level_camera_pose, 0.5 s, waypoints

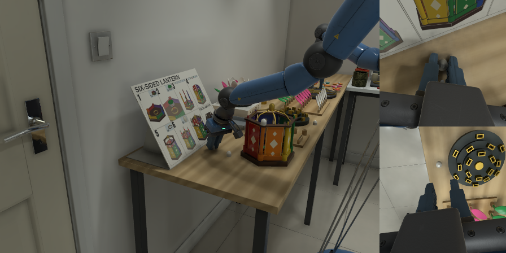R 564 298 1366, 0 100 -1, -90 0 44, 24. L 88 469 1093, -20 91 36, 87 0 48, 17. Base. Camera 489, 0 34 94, 100 0 0
R641574592500600499410500544024 L522617523480591536587500548017 B500500500

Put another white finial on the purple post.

R641574591 L522613523480592535587500549000
